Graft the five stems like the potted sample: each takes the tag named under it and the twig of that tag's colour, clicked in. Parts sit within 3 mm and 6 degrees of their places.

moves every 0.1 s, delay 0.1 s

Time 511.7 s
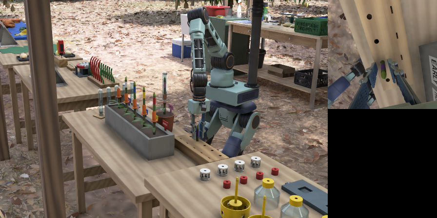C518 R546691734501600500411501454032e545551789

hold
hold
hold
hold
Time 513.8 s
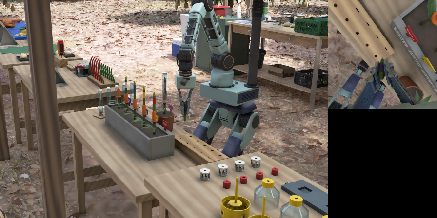C518 R528662749501600499400501492011e553536811

R464478530501515500500
R463478531501515500500
R463479531501514500500
R462480532500514500500
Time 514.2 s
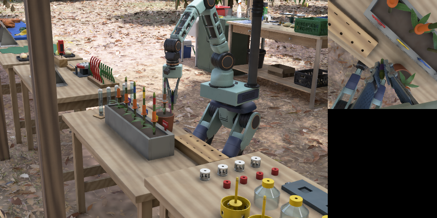C518 R512652762501600500401501514011e556533819

R463482531500514500500
R461482532501514501500
R462483531501514500500e492501511
R462484532500514500500
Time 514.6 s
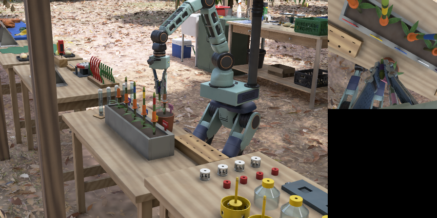C518 R495644776501600500406501535011e555532824

R461484533500514500500
R462485532501514500500
R460485532501515500500
R460487533500515500500
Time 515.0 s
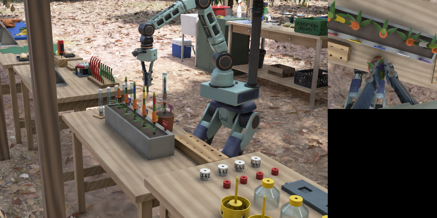C518 R479637790502600499416502554011e550534828

R461487533500514501500
R461489533501514501500
R461491532501514500500
R459492533500514500500
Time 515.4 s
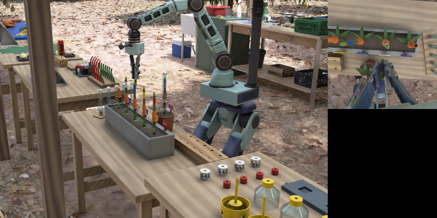C518 R461632804502600499430502571011e542538831

R460494533500514501500
R461499533500514501500
R463504530500513501500
R472512523500510501500
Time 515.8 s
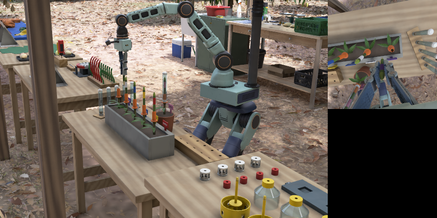C518 R444630819502600499446502584011e530546833

R483516514501507501500
R492511506
R498504502500501500500
R500500500
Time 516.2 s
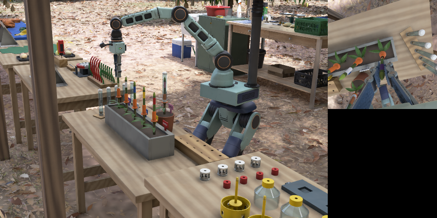C518 R437635824502600499454502589011e523552835

hold
hold
hold
hold
R500502500
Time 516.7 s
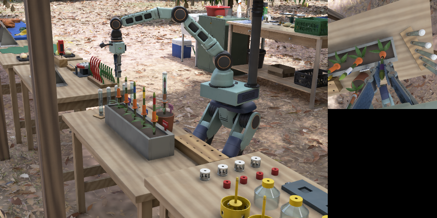C518 R437635824502600499454502589011e523552835

R500505500
R500513500
R500519500
R500518500
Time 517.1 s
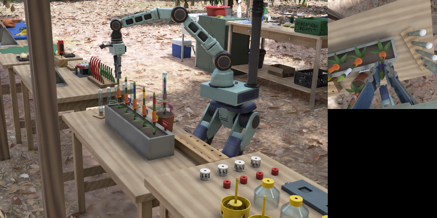C518 R437638824502600499454502589011e522553835

R500513500500500501500
hold
R500502501
hold
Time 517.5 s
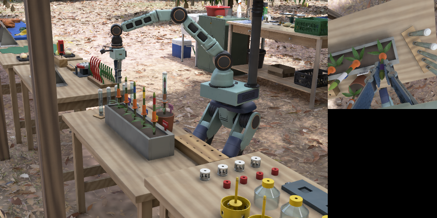C518 R437644824501600499454502589011e522553835

hold
R500502500
R501505499
hold
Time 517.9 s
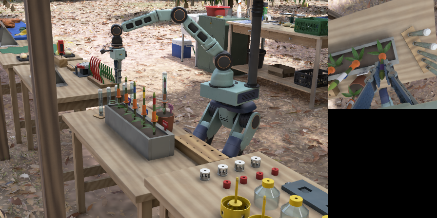C518 R437644824501600499454502589011e522553835

R500502500
hold
hold
R500499500500500500511
hold
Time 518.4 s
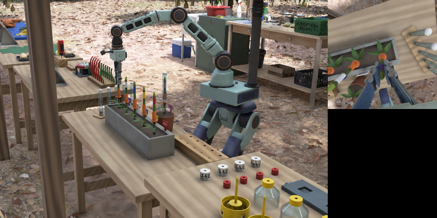C518 R438645824501600499454502589011e522553835

hold
hold
R500498500
R500486500
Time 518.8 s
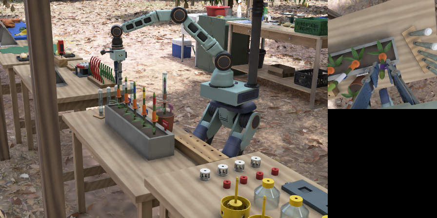C518 R438645824501600499454502589022e522553835

R499471500
R500459500501500500500
R500456500
R500471499
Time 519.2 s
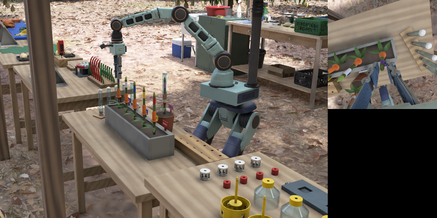C518 R437634824501600499454501589022e524551835

hold
R500501500
hold
R500500500500500500478
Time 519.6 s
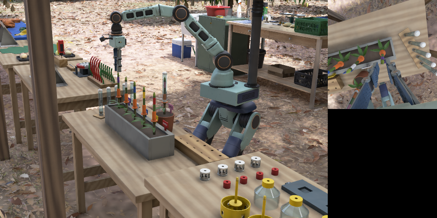C518 R437627824501600500454501589022e524551834

hold
hold
hold
hold
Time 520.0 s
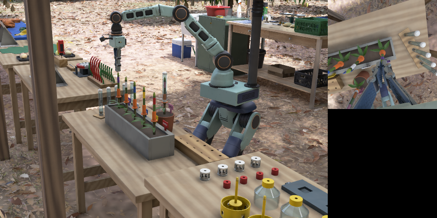C518 R437627824501600500454501589000e524551834

hold
R500501500
R500505500
R500509500e500501504
